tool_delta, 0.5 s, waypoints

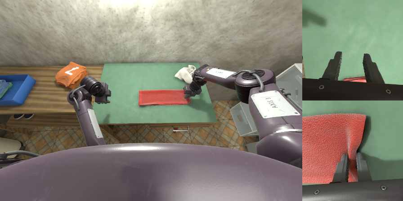R 277 742 457, -11 99 1, 99 11 0, 13. L -269 608 365, 0 97 25, -3 -25 97, 38. Base. Head 0 60. Camera 759, 0 87 50, 100 0 0

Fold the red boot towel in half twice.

R499496503499499500492 L499500500501500500500 B500500500 E505498
